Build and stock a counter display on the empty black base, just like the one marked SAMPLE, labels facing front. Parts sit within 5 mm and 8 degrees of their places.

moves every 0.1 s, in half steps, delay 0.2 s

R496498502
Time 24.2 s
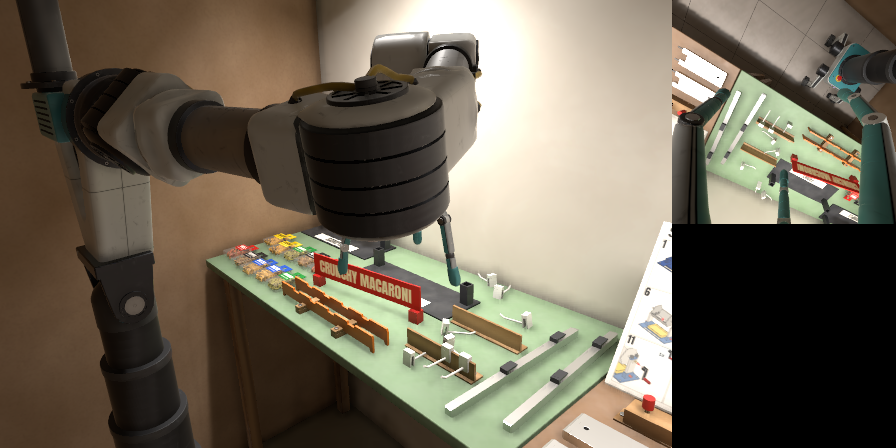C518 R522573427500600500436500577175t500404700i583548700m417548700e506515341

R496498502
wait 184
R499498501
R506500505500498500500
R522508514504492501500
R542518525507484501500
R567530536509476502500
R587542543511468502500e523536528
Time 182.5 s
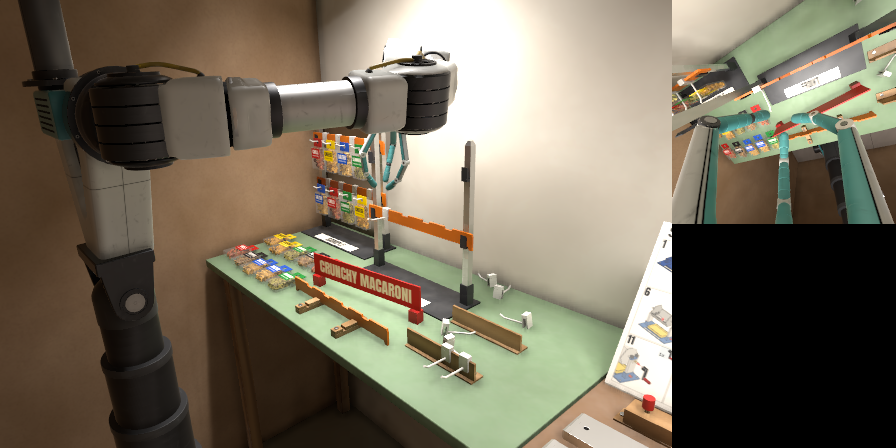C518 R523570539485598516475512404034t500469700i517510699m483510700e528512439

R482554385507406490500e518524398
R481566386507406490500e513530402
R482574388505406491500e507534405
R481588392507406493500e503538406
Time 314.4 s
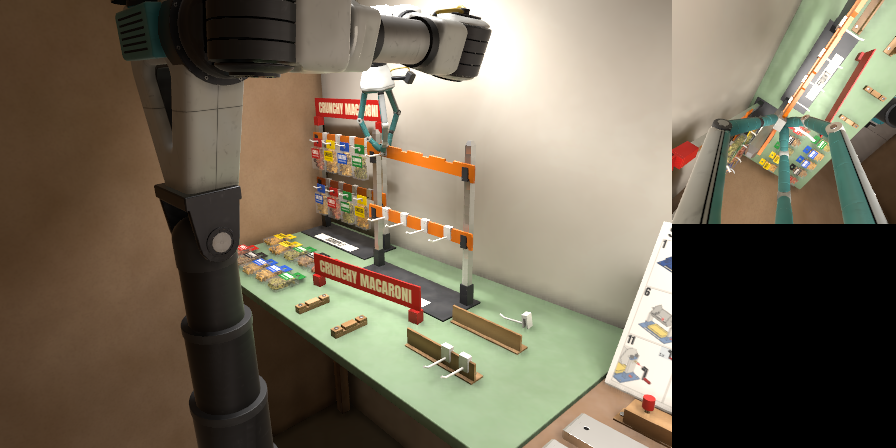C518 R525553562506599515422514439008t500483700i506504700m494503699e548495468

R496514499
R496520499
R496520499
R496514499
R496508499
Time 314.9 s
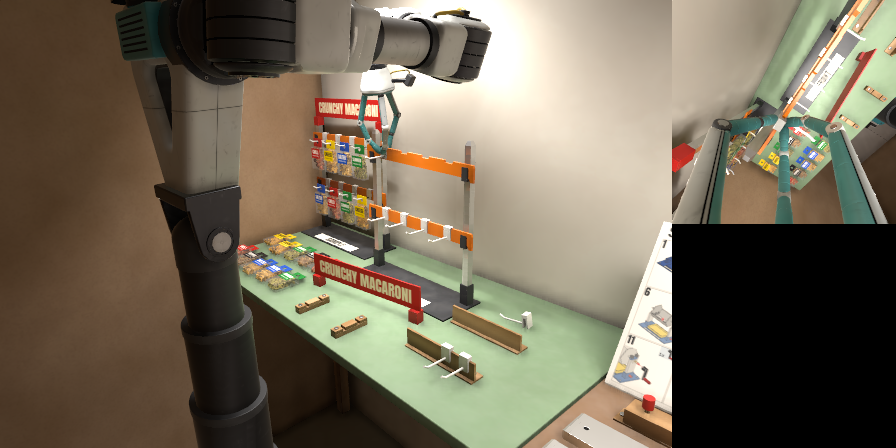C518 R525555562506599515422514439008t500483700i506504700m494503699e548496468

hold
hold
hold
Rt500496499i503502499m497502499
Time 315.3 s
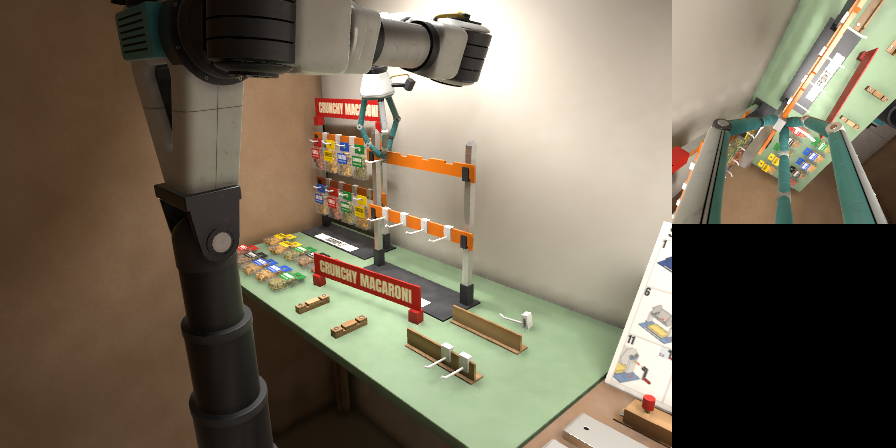C518 R525557562506599515422514439008t500483700i506504700m494503699e549498467

Rt500497499
Rt500497499m497502499
Rt500496500i504502500m495503500
Rt500494501i505503501m494503501
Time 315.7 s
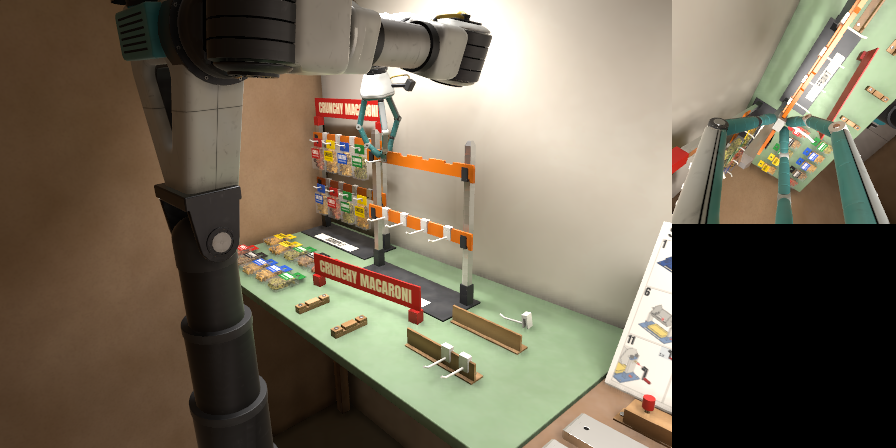C518 R525557562506599515422514438014t500480699i508505699m492505698e549498467

Rt500493501i506503501m494503502
Rt500494500i505503501m496502501
Rt500495499i504502500m497502500
Rt500497500m498501500
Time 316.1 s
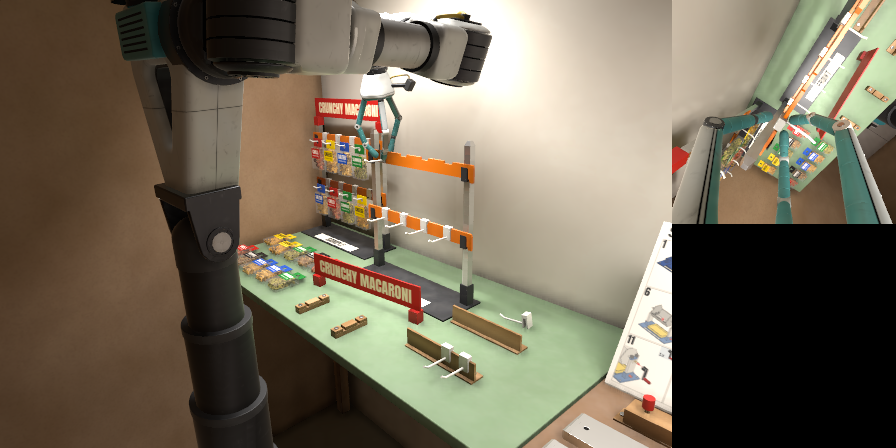C518 R525557562506599515422514438028t500472700i514509699m485508699e549498467

Rt500499500
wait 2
R494474497
R493448496
R491428492
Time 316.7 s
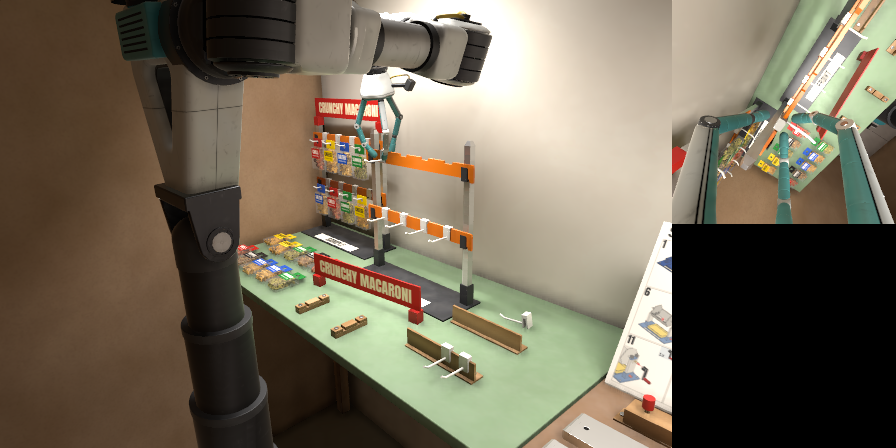C518 R525557562506599515422514438034t500469700i517510699m483510699e549498467

R492426488
R493438481499502499500
R495454469497504500500
R496476453499506501500
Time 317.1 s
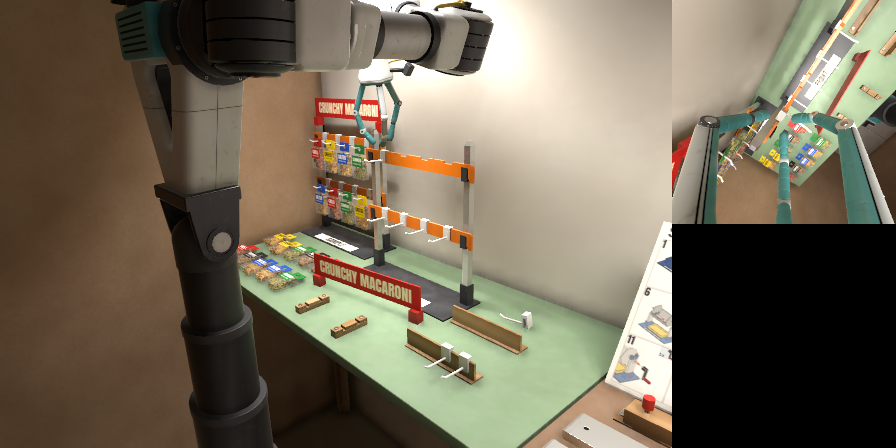C518 R524547560506599515422514439034t500469700i517510699m483510700e549493467

R498496434499508501500
R500516406499512501500
R500528382499514501500
R502538360496518502500
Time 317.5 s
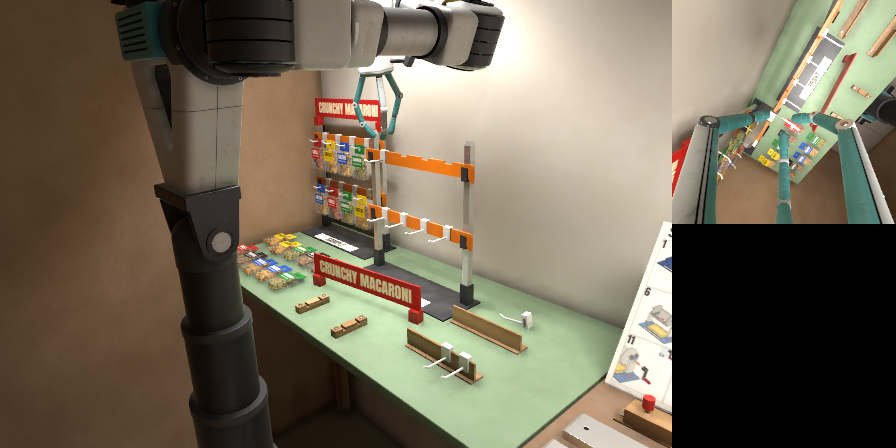C518 R524543553506599514420513441034t500469700i517510699m483510700e552491463

R507544348496520502500
R517550343496524502500
R527554344495526503500
R543558350495530503500
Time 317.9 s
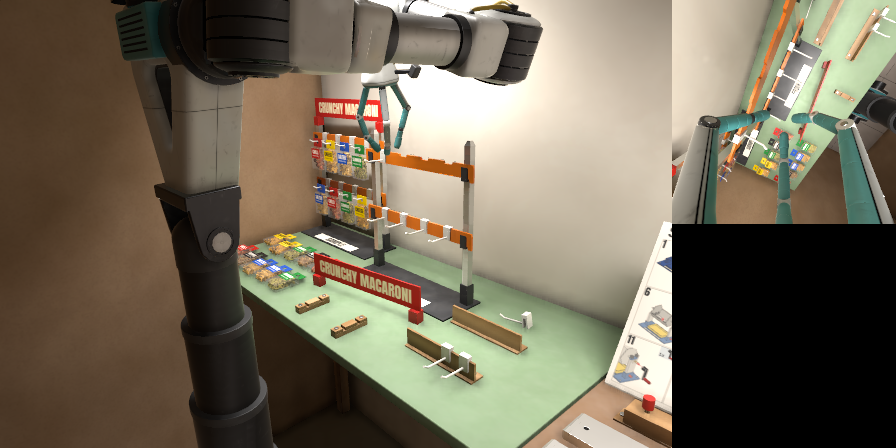C518 R526549531507599513415513449034t500469700i517510699m483510700e562497448

R556558357495534503500
R572562366493538502500
R584562373493542502500
R592564381493544502500
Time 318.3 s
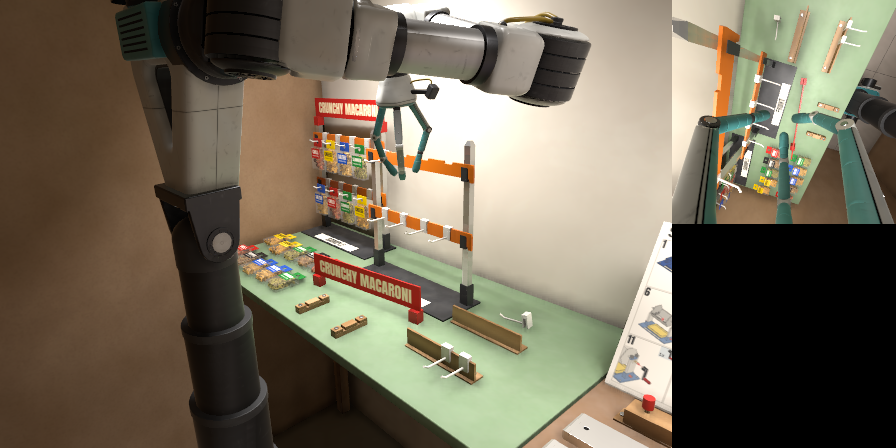C518 R533559508507599511407511464034t500469700i517510699m483510700e569503427

R599566390494546500500
R602572404494548500500
R602576419494550500500
R600584442496554499500
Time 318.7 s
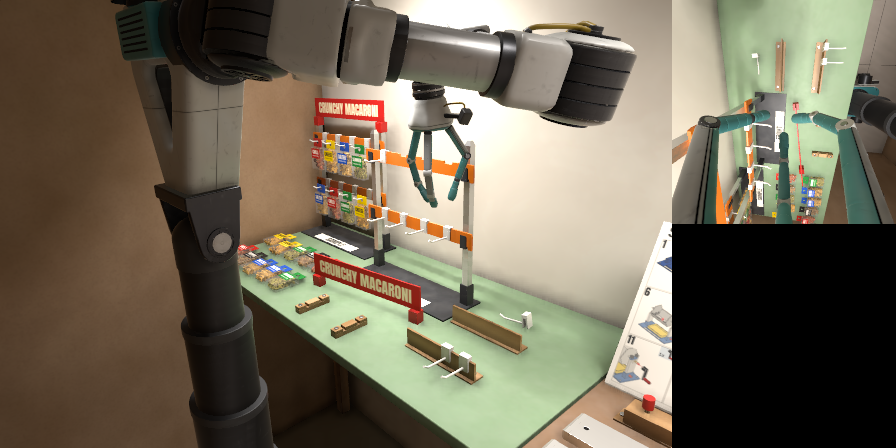C518 R548569489508600506401509487034t500469700i517510699m483510700e571507404

R598592462494558497500
R595602483496562496500
R594612503494564495500
R592620523495568493500
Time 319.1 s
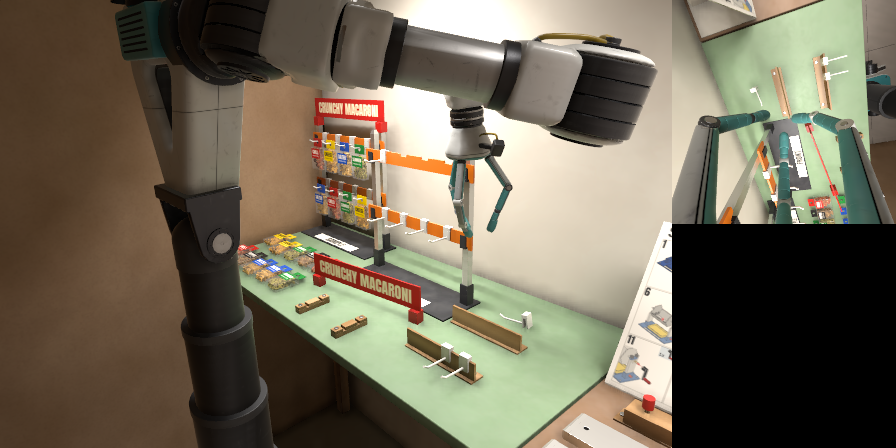C518 R565583479509600501402508516034t500469700i517510699m483510700e569511391

R590624537495570493500
R583620542495568493500
R574612540495562493500
R560602532497550492500
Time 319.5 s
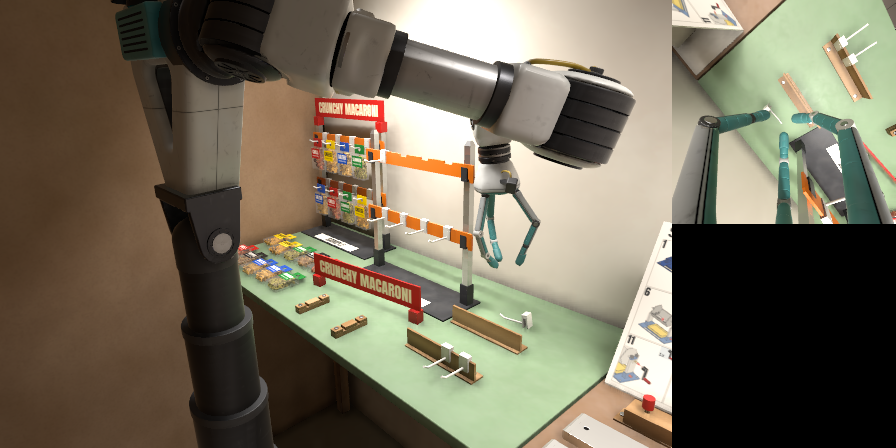C518 R580602482510599494414511550034t500469700i517510699m483510700e567518397

R545592522498536493500
R528576511500522494500
R516558503
R506536500
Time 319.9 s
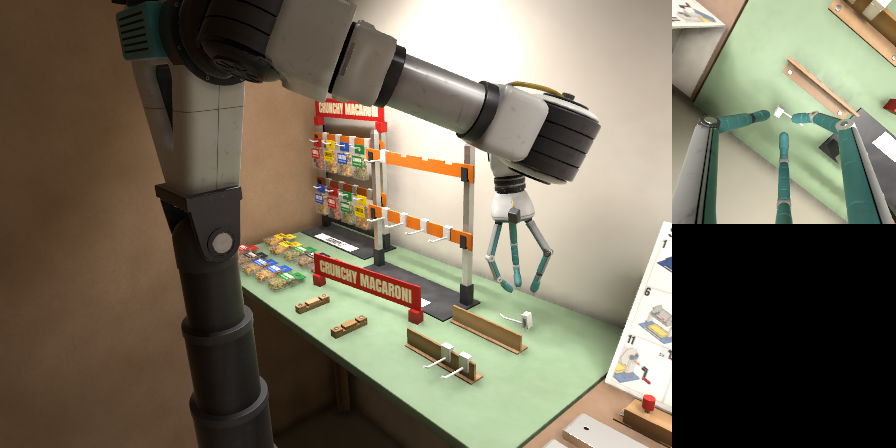C518 R590618487510599489431515571034t500469700i517510699m483510700e565525409

hold
hold
hold
hold
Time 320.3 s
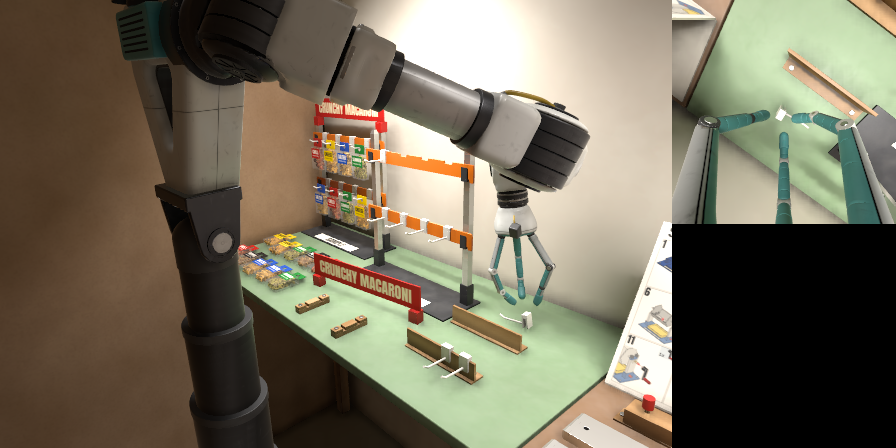C518 R591625487511599488433516573034t500469700i517510699m483510700e563529411

hold
R499512499
R497528497500502500500
R498540496
R500544494
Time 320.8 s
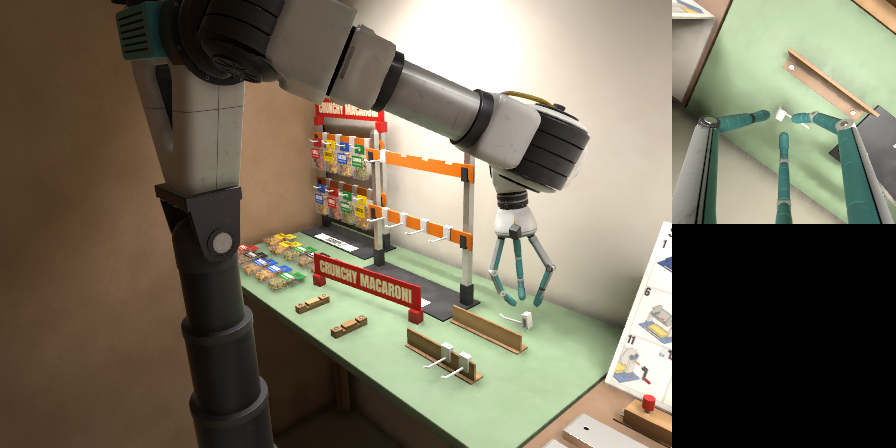C518 R591626487511599489433516573034t500469700i517510699m483510700e563529411

R501538496
R500532494
R499520499
hold
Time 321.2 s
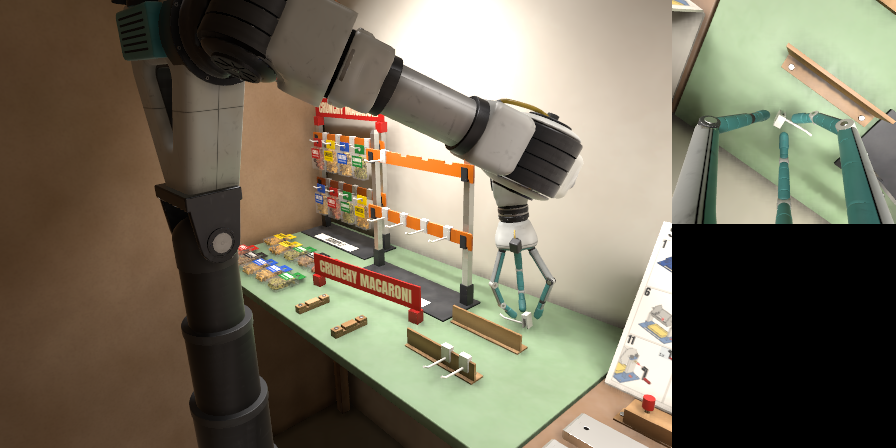C518 R592633486510599488434516574034t500469700i517510699m483510700e561531412

hold
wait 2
Ri497498501m503498501
hold
Ri497498501m503498501
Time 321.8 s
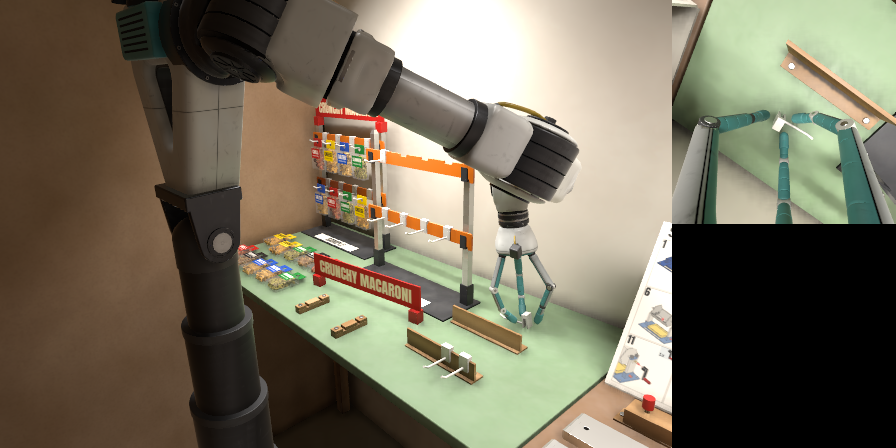C518 R592635486511599488434516573034t500469700i517510699m483510700e561533413

Ri496497500m505497500
Ri495497500m505497500
Ri495497499m506497499
Ri495497499m505497499
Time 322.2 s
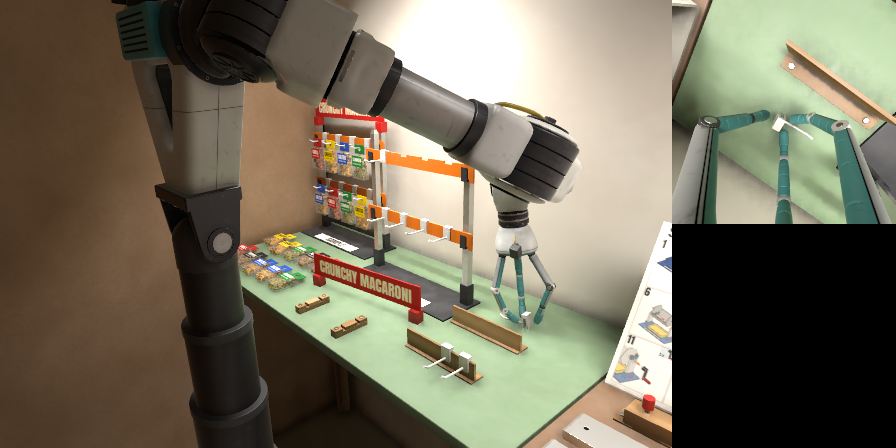C518 R592635486511599488434516573028t500469700i513508701m487507701e561533413

Ri496498499
hold
hold
hold
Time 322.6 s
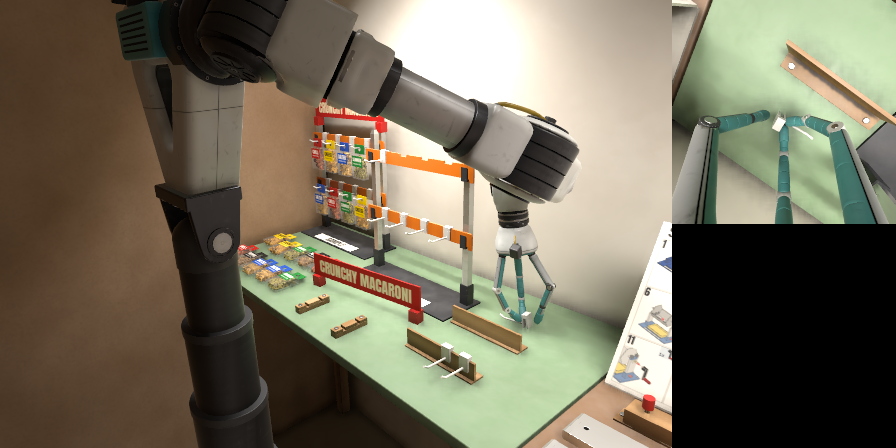C518 R592635486511599488434516573018t500469700i507504700m494503700e561533413

Rt500504501
Rt500503501
Rt500504501
Rt500505500
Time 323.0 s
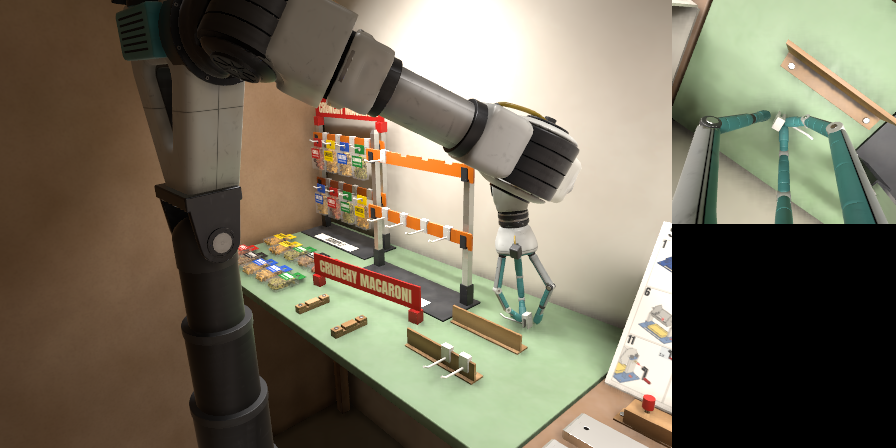C518 R592635486511599488434516573016t500471700i506504699m494503700e561533413

Rt500506500
Rt500506500
Rt500506500
Rt500506499
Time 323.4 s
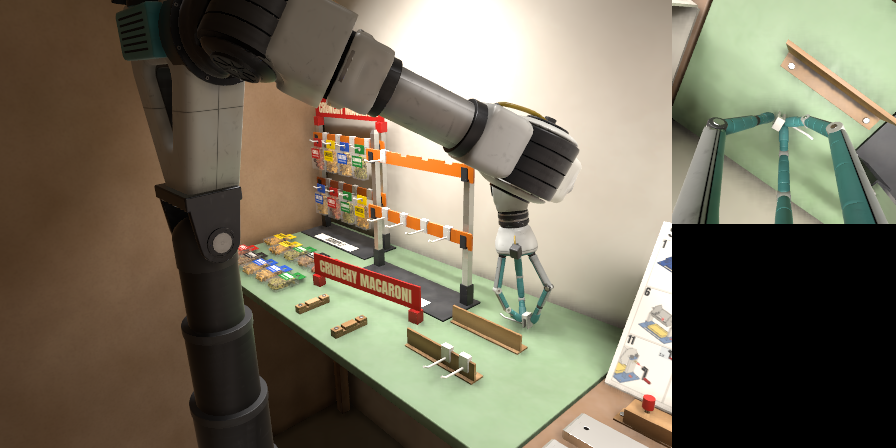C518 R592635486511599488434516573012t500478701i506504699m494503700e561533413

Rt500508498
Rt500509497i499498500m501499499
Rt500509498i498497500
Rt500508498i498495500m502496499
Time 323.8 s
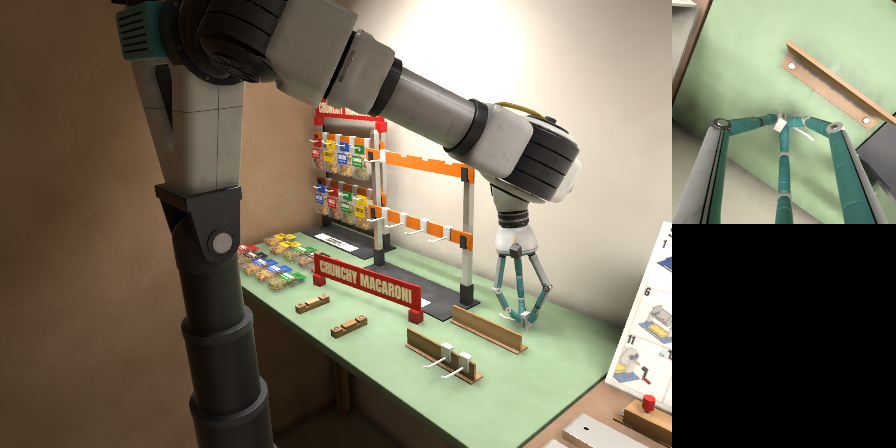C518 R592635486511599488434516573009t500483700i506505700m494505700e561533413

Ri498493499m502494499
Rt500508498i498491498m502492499
R497494500
R496474499
R493448496500498500500
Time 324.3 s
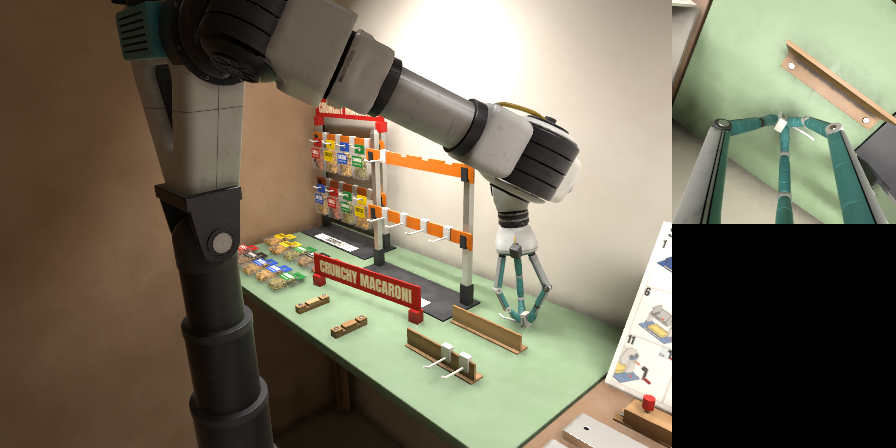C518 R592635486511599488434516573008t500483700i506504700m494504700e561533413

R484424491499492501500
R469410483500484503500
R452394473499476504500
R436378464497466506500
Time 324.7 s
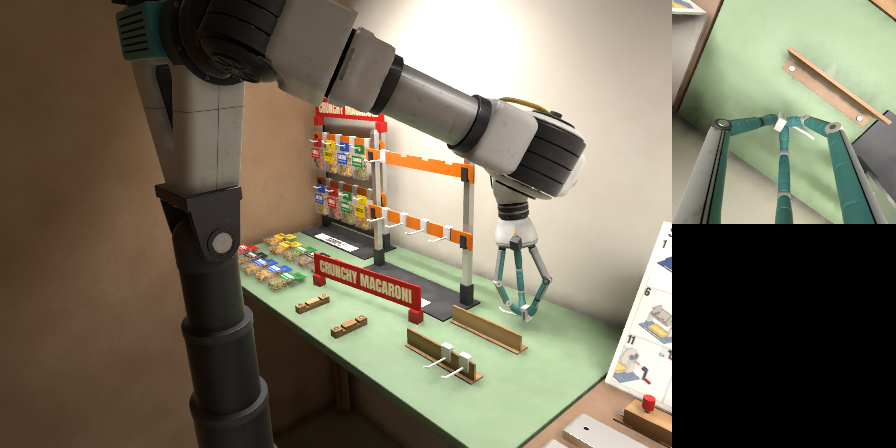C518 R591629485511599489433516573008t500483700i506503700m494504700e562530411

R424364456499460507500
R418358454498456509500e521434428
R413354460498452509500e518436438
R409356470498448509500
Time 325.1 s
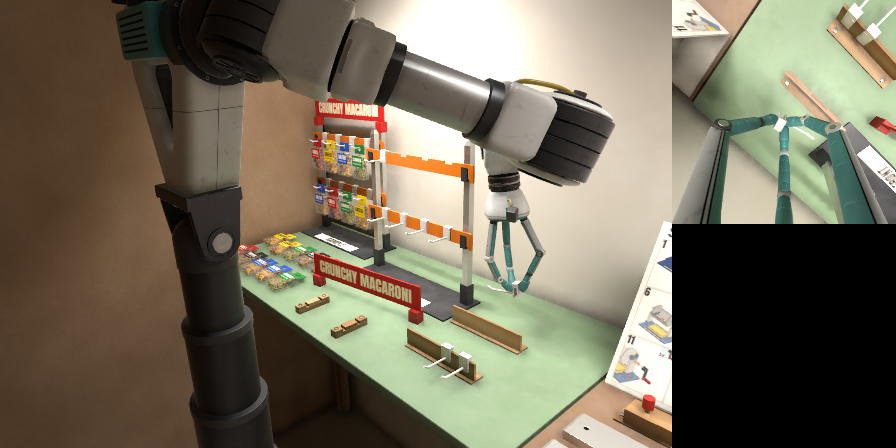C518 R583611480510599490422514561008t500483700i506503700m494504700e566523400

R407360490499444510500
R408366509499440510500
R410376535499438510500
R410386556499434510500
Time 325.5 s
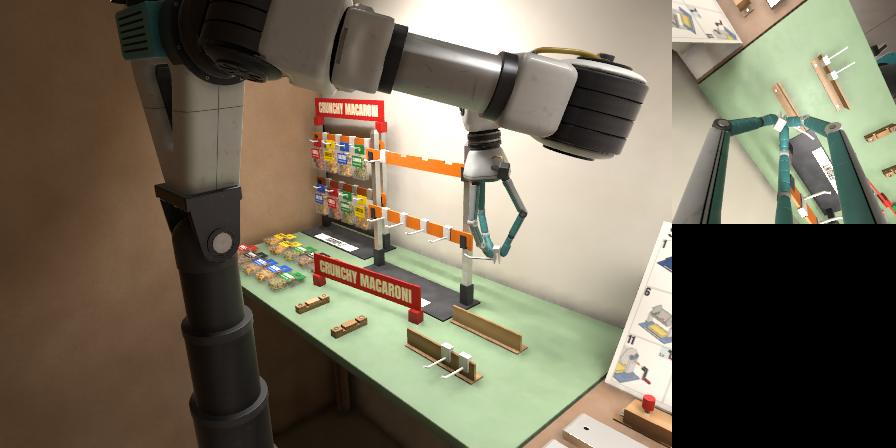C518 R570589475509599493408511538008t500483700i506503700m494504700e568514392

R410394580499430510500
R411402600500424508500e512446610
R410408616500422508500e507440624
R414414627500422508500e499426633
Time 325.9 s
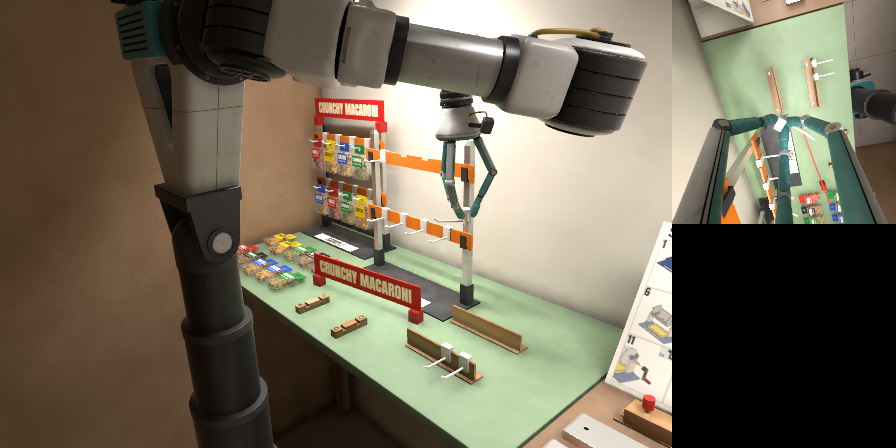C518 R556571483506600496400506504008t500483700i506503700m494504700e570508400

R418420634503428508500e489428632
R427422642503436508500e477438637
R442428649503450505500e465448638
R456432654502462504500
